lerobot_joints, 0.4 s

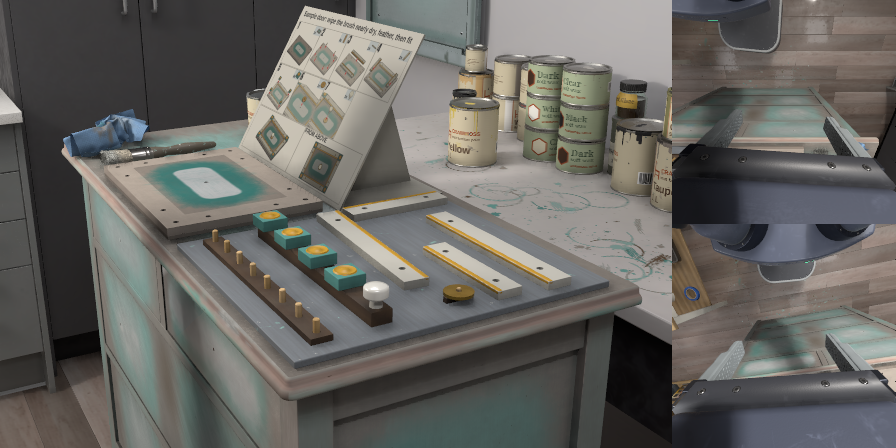R joints -27 11 25 91 -17 95 53, 305 -39 237, 0 0 -100, 0 100 0, 110. L joints 0 -6 5 95 -19 92 5, 336 291 218, 0 0 -100, 0 100 0, 110. Torso joints 571. Base. Camera 331 -1207 480, 36 87 -35, 92 -38 -1
{"right_j1.pos": -27.1, "right_j2.pos": 11.2, "right_j3.pos": 24.7, "right_j4.pos": 91.4, "right_j5.pos": -16.9, "right_j6.pos": 94.5, "right_j7.pos": 53.1, "right_grip.pos": 100, "left_j1.pos": -0.4, "left_j2.pos": -5.8, "left_j3.pos": 4.8, "left_j4.pos": 95.4, "left_j5.pos": -19.5, "left_j6.pos": 92.3, "left_j7.pos": 4.7, "left_grip.pos": 100, "t1.pos": 571.4, "forward.pos": 0.0, "left.pos": 0.0, "turn_left.pos": 0.0}

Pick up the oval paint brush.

{"right_j1.pos": -27.1, "right_j2.pos": 11.4, "right_j3.pos": 24.7, "right_j4.pos": 91.2, "right_j5.pos": -16.9, "right_j6.pos": 94.6, "right_j7.pos": 53.1, "right_grip.pos": 100, "left_j1.pos": -0.3, "left_j2.pos": -5.8, "left_j3.pos": 4.7, "left_j4.pos": 95.3, "left_j5.pos": -19.5, "left_j6.pos": 92.2, "left_j7.pos": 4.6, "left_grip.pos": 100, "t1.pos": 571.5, "forward.pos": 52.8, "left.pos": 29.2, "turn_left.pos": -1.6}
